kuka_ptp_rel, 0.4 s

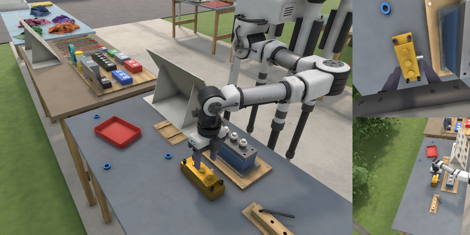R joints -84 92 94 111 90 86 64, 651 224 92, 0 0 -100, -100 1 0, 57. Torso joints 670. Base. Camera 1037 599 639, -48 -66 -58, -81 58 0

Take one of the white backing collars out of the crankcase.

PTP_REL {A1 -14.12, A2 3.58, A3 -6.50, A4 12.22, A5 -5.80, A6 3.17, A7 1.62}
GRIP(38.0)
